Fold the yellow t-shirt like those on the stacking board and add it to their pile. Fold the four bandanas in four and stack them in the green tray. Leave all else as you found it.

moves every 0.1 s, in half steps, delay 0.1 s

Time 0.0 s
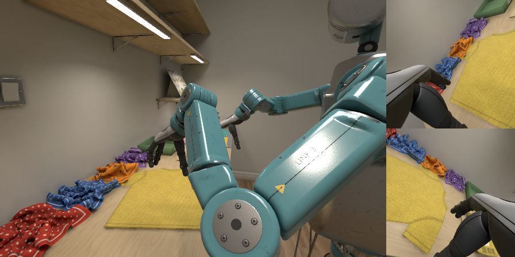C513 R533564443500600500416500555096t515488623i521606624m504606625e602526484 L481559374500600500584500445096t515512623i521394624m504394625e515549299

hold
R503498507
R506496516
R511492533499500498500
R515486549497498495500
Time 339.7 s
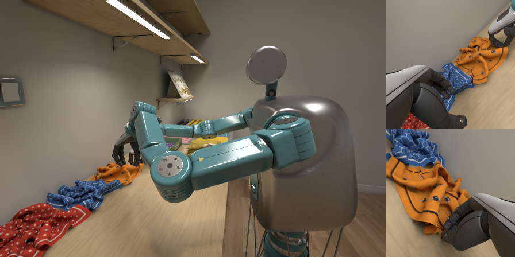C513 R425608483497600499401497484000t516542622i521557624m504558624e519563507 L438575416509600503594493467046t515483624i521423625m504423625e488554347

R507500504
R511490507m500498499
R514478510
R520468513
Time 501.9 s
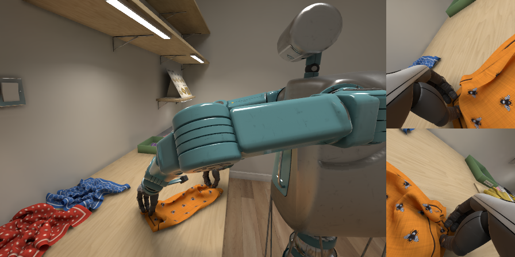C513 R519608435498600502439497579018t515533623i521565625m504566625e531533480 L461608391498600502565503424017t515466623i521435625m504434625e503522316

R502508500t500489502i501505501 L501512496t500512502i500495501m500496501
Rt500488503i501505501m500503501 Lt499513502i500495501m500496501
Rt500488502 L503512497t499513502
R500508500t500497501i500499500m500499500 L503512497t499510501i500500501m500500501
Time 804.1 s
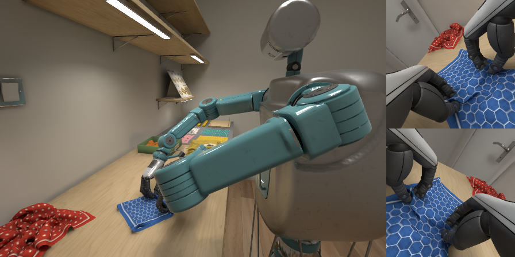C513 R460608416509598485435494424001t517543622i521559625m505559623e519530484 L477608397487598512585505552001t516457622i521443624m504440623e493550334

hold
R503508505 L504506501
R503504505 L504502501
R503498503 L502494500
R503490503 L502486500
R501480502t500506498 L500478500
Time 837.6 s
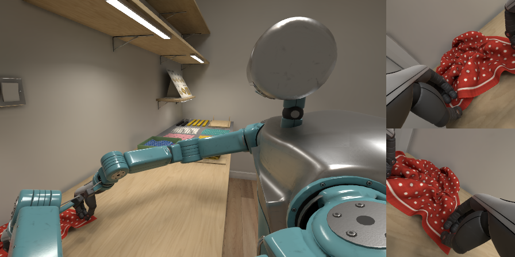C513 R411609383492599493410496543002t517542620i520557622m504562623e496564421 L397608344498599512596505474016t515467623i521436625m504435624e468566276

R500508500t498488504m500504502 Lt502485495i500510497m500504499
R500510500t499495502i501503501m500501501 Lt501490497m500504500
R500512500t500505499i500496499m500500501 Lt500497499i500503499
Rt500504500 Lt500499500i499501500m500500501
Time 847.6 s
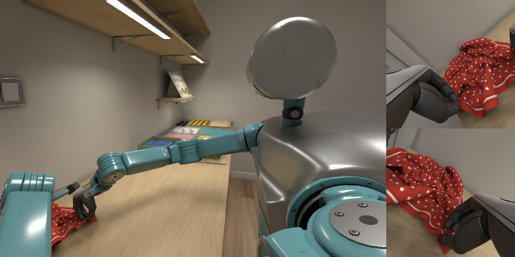C513 R412609381496600498409497542007t516539622i521560623m504563624e494563418 L399597340499599511596504474002t516459622i521444624m504441624e467563272

Rt502514494
R502508500t501511495
Rt501508497i500493498
R502510500t500504499i500495499m500500501
Rt500501500i500497500m500501501
R502512500t500498501i500499500m500502501
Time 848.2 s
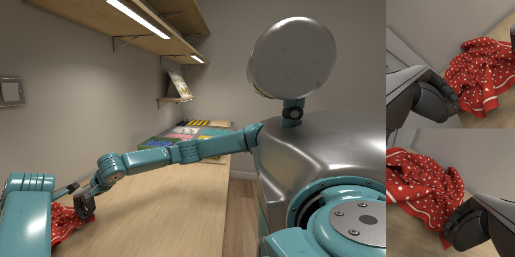C513 R412609381495600498410496542000t516543621i520557624m504558623e494563418 L399597340499599511596504474002t516459622i521444624m504441624e467563272

Rt500497502i501500501m500502502
Rt499496502i501501501
Rt499495502i501502501m500503502
Ri500502501m500502502
Rt499496501m500502501
Rt500501500i500499500m500500501
R502512500t500505499i500496499m500499500
Rt500506498
Ri500495498m500499500
Rt500506498
R502510500m500499500
hold
hold
Rm500499500
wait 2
R500506500
R500508500
hold
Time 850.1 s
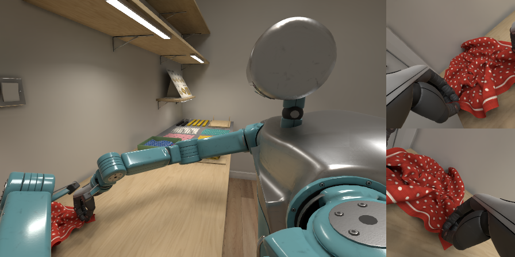C513 R412609381496600498409497542000t516543622i521557624m504557624e494563418 L399597340499599511596504474002t516459622i521444624m504441624e467563272

R502508500
hold
R501506502
hold
R502504500
hold
R500502500
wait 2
R502498500
R500494500
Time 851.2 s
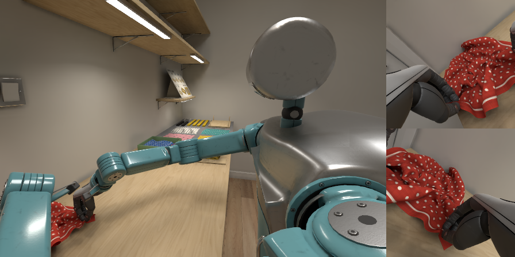C513 R412608381496600498409497542000t516544622i521557624m504556624e494563418 L398597340499599511596504474002t516459622i521444624m504441624e467563272

R500486502m500499500
R500482500
R500478500
R500478500
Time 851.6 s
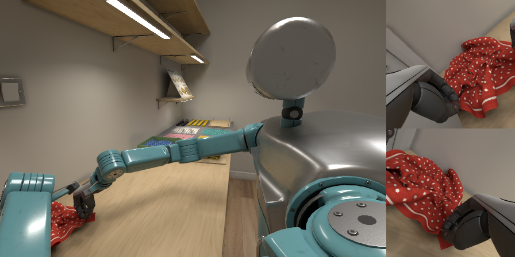C513 R412606381496600498409497542000t516544622i521557624m504556624e494562418 L398597340499599511596504474002t516459622i521444624m504441624e467563272

R500478500
R500480500
R500484500
R500488500
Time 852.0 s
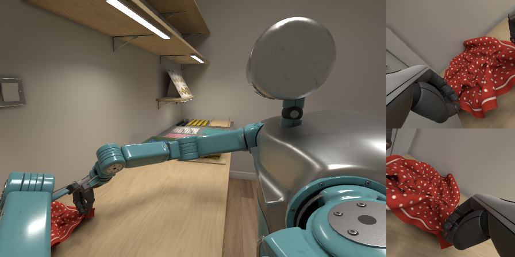C513 R412602381496600498409497542000t516544622i521557624m504556624e494560418 L398597340499599511596504474002t516459622i521444624m504441624e467563272

hold
hold
hold
R500496502500498500500t501507497i499494498m500499499 L502496500t500499500i500501500
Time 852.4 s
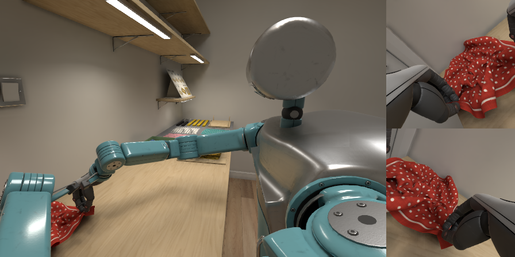C513 R412600381496600498409497542000t516544622i521557624m504556624e494560418 L398598340499599511596504474002t516459622i521444624m504441624e467563272

R499490506 L504492499498500501500
R499480512502496500500 L507484496495498503500
R500474516502494500500m500499500 L510480494495498503500
R503466521501494502500t501507498 L512472495495498503500
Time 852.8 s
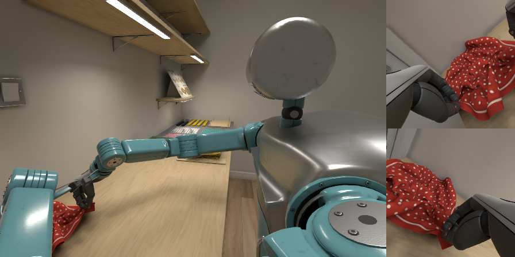C513 R412597383496600499408497540000t516544622i521557624m504556623e494559419 L399595340498600509597505474002t516459622i521444625m504441624e467562271

R505460524503494503500 L514468493493498504500
R507458524503492503500 L514464491493498504500
R507458522504492501500i500493498 L516464492493498504500
R511458521503492503500t501507497m500498499e508476529 L516464492493498504500
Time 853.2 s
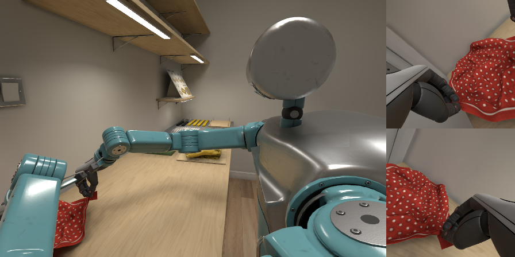C513 R413589388494600501407494535000t516544622i521557624m504556624e495556425 L402588338495600505597506475002t516459622i521444625m504441624e467560270

R514458520501492502500 L516462492
R518458521501494502500 L516460492499498504500
R519460517501494502500t501508497i499493498 L516460494501498504500
R521460515501494504500 L518460494499498504500
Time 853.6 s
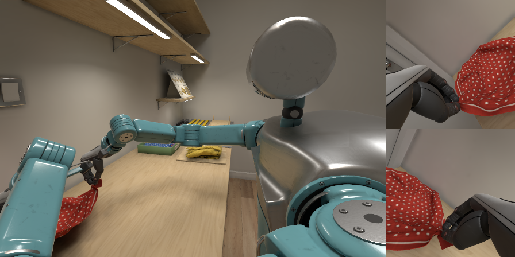C513 R416580392492600502405492530000t516544622i521556624m504555624e497552431 L406581336491600502597509477002t516459623i521444625m504441624e466557268

R523460516501496504500 L519460496499498504500
R525460514501496504500 L519460496501498504500
R526460510501494502500m500498500 L519458496501498504500
R524460510501494502500 L520458494501498504500e498478491
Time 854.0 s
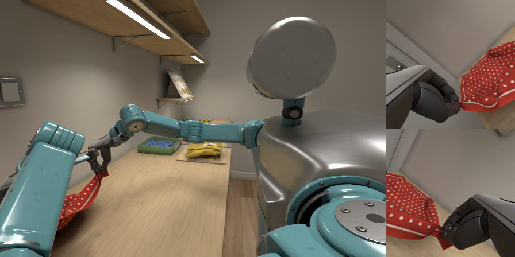C513 R421572395489599503404488527000t515543622i521556625m504555623e500549436 L409572335488599502597512478002t516459623i521444625m504441624e466554266

R524460510501496504500 L522458495
R525460508501496504500i500493497 L524460493501498502500
R526458504501496504500t501509497 L524458495501498502500
R526458502 L524460495501500504500
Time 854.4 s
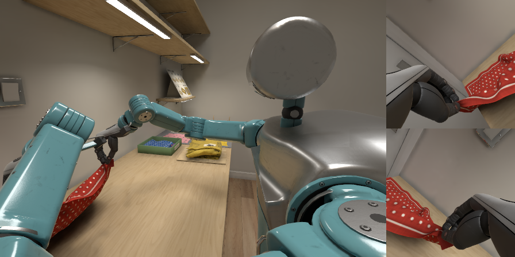C513 R426563397485599503404485523000t516543623i521556625m504554624e502547441 L414563334485599503597515480002t516459622i521444625m504441624e466550264

R526460502501498502500e509476514 L526460494501500504500
R529460501501498502500m500498499 L528460494
R529462499501496502500 L528460494500498502500
R530462497501496502500 L528462496499498504500
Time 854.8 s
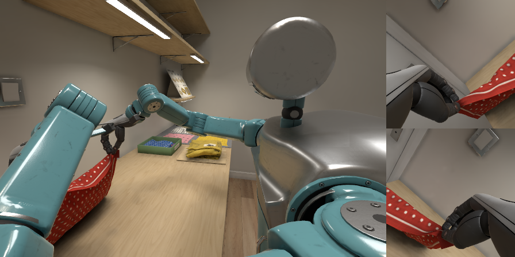C513 R432555397483598504404483521000t516544623i522556625m504555624e504542443 L419555333483598504596517480002t516459622i521444625m504441624e466547263

R530462497501498502500 L530464497
R526466494501498502500 L528466496501500502500
R522472495500498502500 L523472497501500502500
R517480496500498502500 L515480497
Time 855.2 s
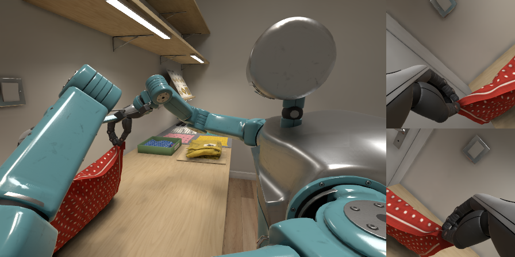C513 R438547396481598504404480519000t516544623i522556625m504555624e505539445 L425547332480598504596520481002t516459622i521444625m504441624e465543263

R511486496 L511486498
hold
hold
L500500500
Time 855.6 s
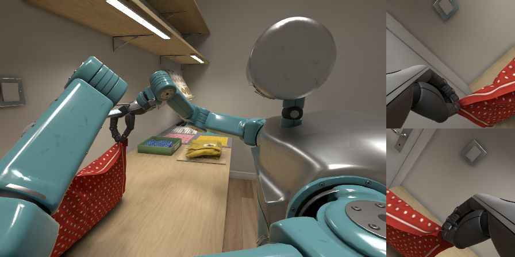C513 R440545396480598504404480519000t516544623i522556625m504555624e505538445 L427545332480598504596520481002t516459622i521444625m504441624e465541263

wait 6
R502494500 L500496500500500502500
R502480500501500502500e498500491 L502482499e504494507
R504464499e500494482 L504464499e509488514
R504450499e502484476 L504448499e514478520
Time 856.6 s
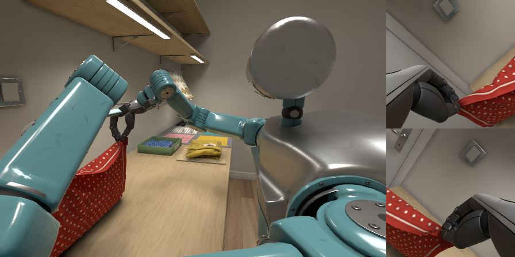C513 R440543396480598504404479519000t516544623i522556625m504555624e505537444 L427544332479598504596521481002t516459622i521444625m504441624e465541264

R502442500e502474474 L502442500e515472522
R500448500e504470476 L500448500e514468518
R500454500e505470481 L500454500e515468514
R500458500e506470483 L500458500e514470511
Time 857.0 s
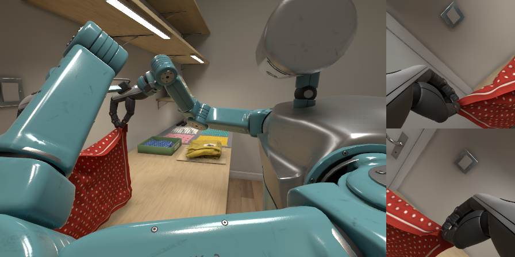C513 R440532395479598504404479519000t516544623i522556625m504555624e506532439 L428532332479598504596521481002t516459622i521444625m504441624e468535268

R498462500e508472483 L498462501e514472510
R498462500e506474483 L498462501e516472512
R498464501e507476481 L498464501e515476514
R498472501e507484481 L498472500e515482514
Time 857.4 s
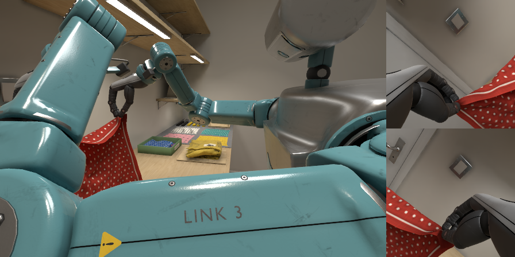C513 R440523396479598504404479519000t516544623i522556625m504555624e507526436 L428523332479598504596521481002t516459622i521444625m504441624e471529271

R496488501e502498482 L498488501e511498513
Re499506487 Le506506510
L498504501
hold
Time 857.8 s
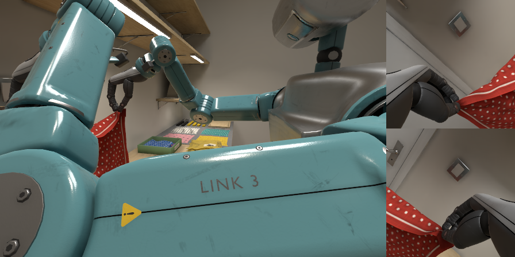C513 R440520396479598504404479519000t516544623i522556625m504555624e508525432 L427520332479598504596521481002t516459622i521444625m504441624e474527273

R502498499500500500500
hold
hold
B500498500
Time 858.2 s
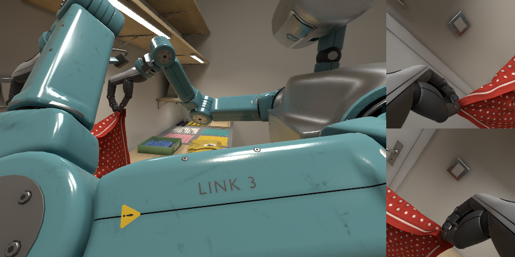C513 R440520396479598504404479519000t516544623i522556625m504555624e508526432 L427520332479598504596521481002t516459622i521444625m504441624e474527274

B500491500
L500498500 B500478501
R501500506498500500500 B500464501
B500452502
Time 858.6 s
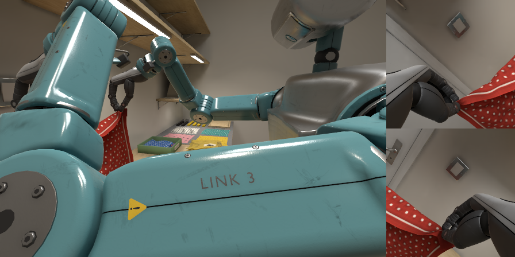C513 R440520399479598505404479518000t516544623i522556625m504555624e508525436 L428520335479598504596521481002t516459622i521444625m504441624e475527277

B500444502
B500440502
B500440502
B500443502
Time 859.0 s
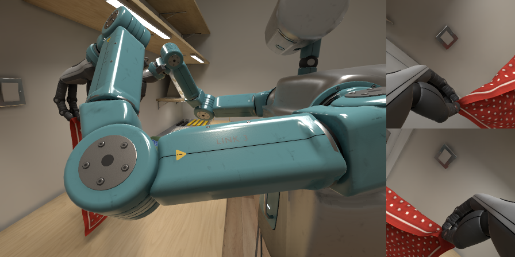C513 R445520422480598504404479518000t516544623i522556625m504555624e512525459 L432520358479598504596521481002t516459622i521444625m504441624e480527300

B500450502
B500459502
B500471501
B500485500
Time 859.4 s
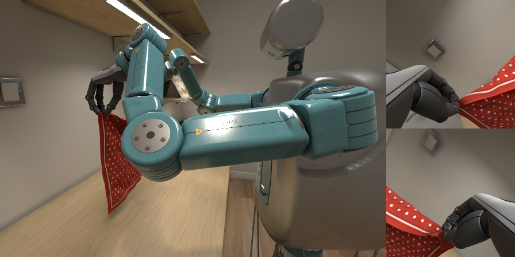C513 R449520444480598503404479517000t516544623i522556625m504555624e516525481 L437520380479598503596521482002t516459622i521444625m504441624e484527321

hold
hold
hold
hold
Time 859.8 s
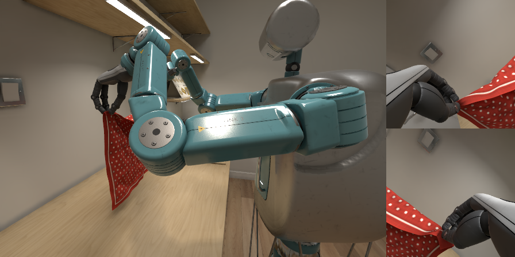C513 R449520447480598504404479517000t516544623i522556625m504555624e517526484 L438520383479598503596521482002t516459622i521444625m504441624e485527325

hold
hold
hold
hold
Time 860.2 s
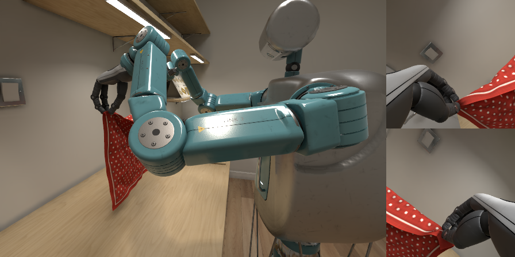C513 R449520447480598504404479517000t516544623i522556625m504555624e517525484 L438520383479598503596521482002t516459622i521444625m504441624e485527325

hold
hold
hold
hold
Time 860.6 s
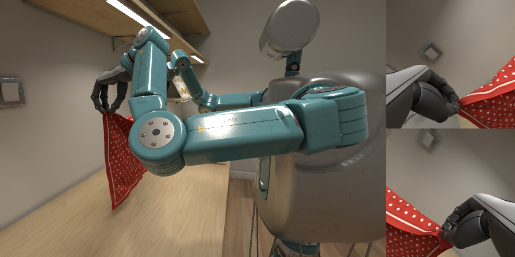C513 R449520447480598504404479517000t516544623i522556625m504555624e517525484 L438520383479598503596521482002t516459622i521444625m504441624e485527325

hold
R505500497500502500500 L500500498500502500500
R512500493 L503500495500504500500
R521500489500504498500e501492504 L507500489500506498500
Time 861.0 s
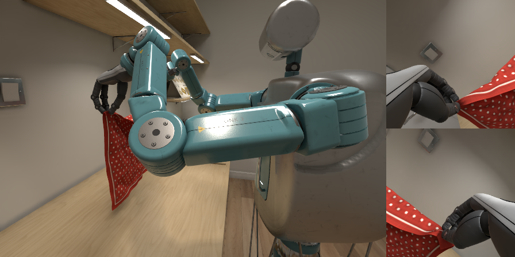C513 R450520447480598504404479518000t516544623i522556625m504555624e517525484 L438520383479598504596521481002t516459622i521444625m504441624e485527325

R528500484499508498500e502480509 L507500487499508498500
R538498480499510498500e502474509 L510500484499510498500
R542498477499510496500e501474506 L510498482499512498500e503496470
R545500476499512496500e499472504 L513500480499514496500e504492466
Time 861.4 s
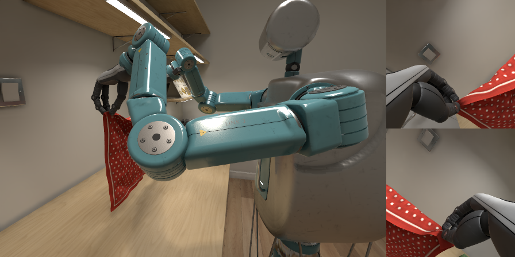C513 R457520443481598504405481524000t516544623i522556625m504555624e517523486 L440520380481598504595520475002t516459622i521444625m504441624e486528322

R545500474499512496500e501462506 L513500480499514496500e504492466
R545500474499510496500e506446510 L513500480499512496500e504494468
R545500474499510496500e507434512 L512500482499512496500e505494468
R543500473499512496500e509432506 L514500483499514496500e505494468
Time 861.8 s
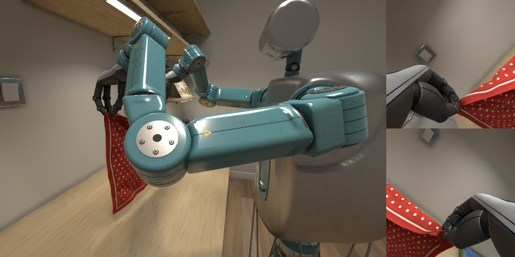C513 R466520438484599505406483531000t516544623i522556625m504555624e518515487 L442520376484599505593517466002t516459622i521444625m504441624e486527315

R543500473499512496500e508434500 L514500483499514496500e507494469
R543500473499512496500e508436494 L514500483501512496500e507494469
R543498473499512496500e507438489 L514500485501512496500e509494471
R543500473499510496500e508442485 L516502485499514498500e508494473
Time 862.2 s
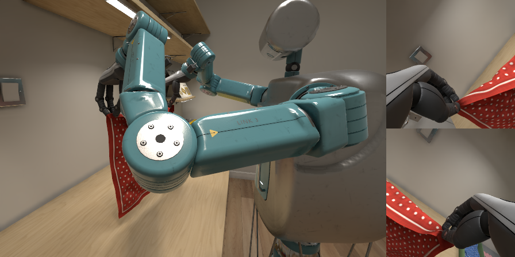C513 R475520432487599506409486539000t516544623i522556625m504555624e519501487 L445520372487599506589514457002t516459622i521444625m504441624e488525309

R543500473499510496500e507446481 L515500487499514498500e508494473
R544500471499510496500e505452479 L517502488499512496500
R542500471499510498500e506452475 L517500488499512496500
R541502473497510497500e504460474 L517502488497512495500
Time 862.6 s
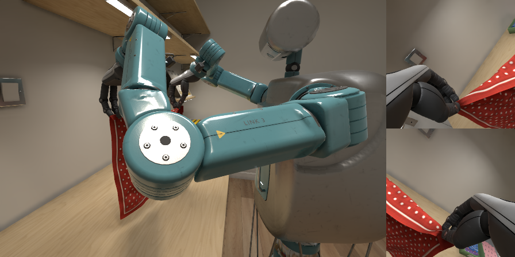C513 R485521426490599506412488546000t516544623i522556625m504555624e521489484 L449521370490599506585512449002t516459622i521444625m504441624e489525303

R543500473497510495500e506458473 L517502488497512497500
R544500471497510495500e507458471 L517502488497512497500
R542502471497510495500e509458469 L517504490497512497500
R542502471497510497500e512456468 L517502490497512497500e506496483
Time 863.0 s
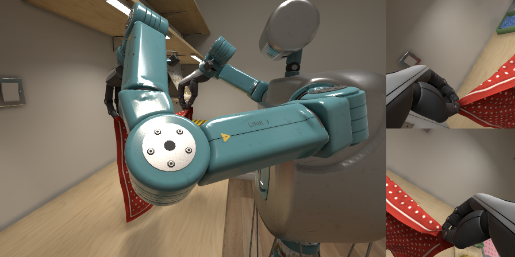C513 R494521421493600505416491553000t516544623i522556625m504555624e522481478 L453521367493600505580509441002t516459622i521444625m504441624e490525301

R544502471499510498500e514456466 L519504488497512495500e509494478
R544502471499510498500e517454465 L519500488499512496500e510490476
R542504471497510495500e519456463 L517502488499512498500e509492478
R542504471497510495500e523456464 L517504488497512497500
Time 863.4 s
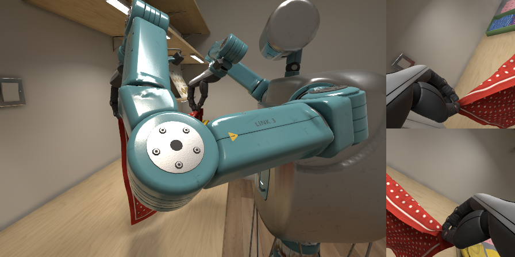C513 R503521415495600504420493559000t516544623i522556625m504554624e525471471 L457521365495600504575506434002t516459622i521444625m504441624e492524297

R541502473497510495500e525456463 L517504490497512497500
R537502474497508497500e527460465 L516502492499510496500
R530502478499506498500e528464470 L514502491499508498500
R522502485499504498500e524472477 L510504494499506498500
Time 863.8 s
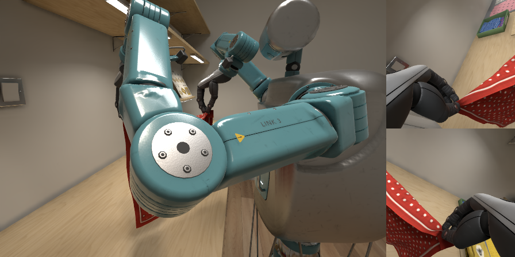C513 R511522409497600502423496564000t516544623i522556625m504554624e530462463 L460522363498600503570503429002t516459622i521444625m504441624e494523294

R515500489499504498500e518480484 L507502496499504498500
R508500494
R502500499
hold
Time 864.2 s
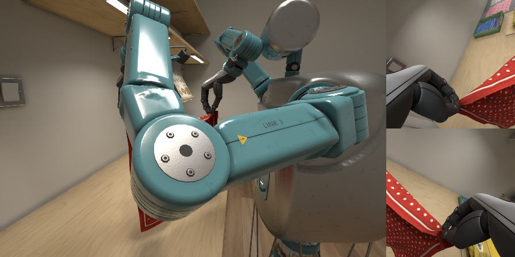C513 R514522407498600502425498566000t516544623i522556625m504554624e534458460 L462522362499600502568502427002t516459622i521444625m504441624e494524293

hold
hold
hold
hold
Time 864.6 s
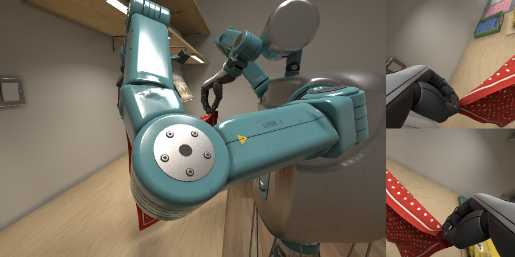C513 R514522407498600502425498566000t516544623i522556625m504554624e534458460 L462522362499600502568502427002t516459622i521444625m504441624e494524293

hold
hold
hold
hold
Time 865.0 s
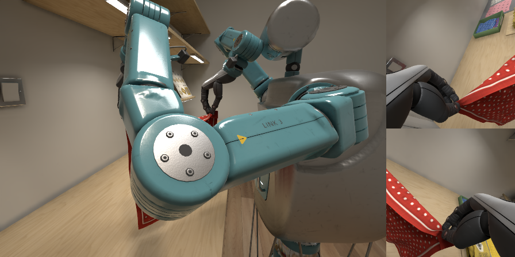C513 R514522407498600502425498566000t516544623i522556625m504554624e534458460 L462522362499600502568502427002t516459622i521444625m504441624e494524293

hold
hold
hold
hold
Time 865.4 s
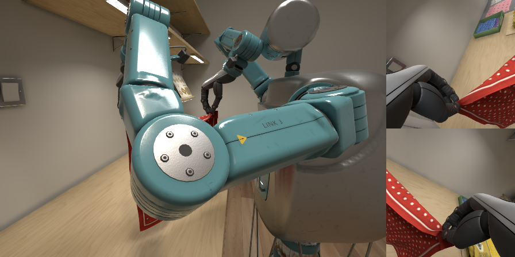C513 R514522407498600502425498566000t516544623i522556625m504554624e534458460 L462522362499600502568502427002t516459622i521444625m504441624e494524293

hold
hold
hold
hold
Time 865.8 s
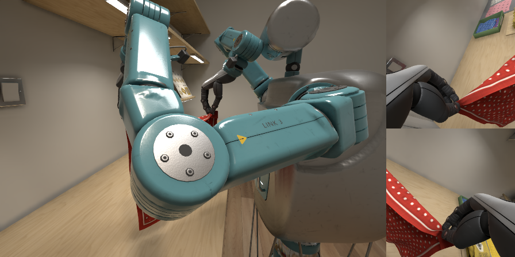C513 R514522407498600502425498566000t516544623i522556625m504554624e534458460 L462522362499600502568502427002t516459622i521444625m504441624e494524293

hold
hold
hold
hold
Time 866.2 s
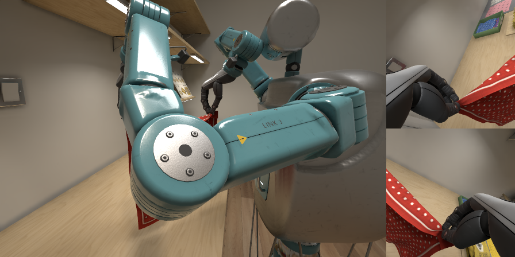C513 R514522407498600502425498566000t516544623i522556625m504554624e534458460 L462522362499600502568502427002t516459622i521444625m504441624e494524293

hold
hold
hold
hold
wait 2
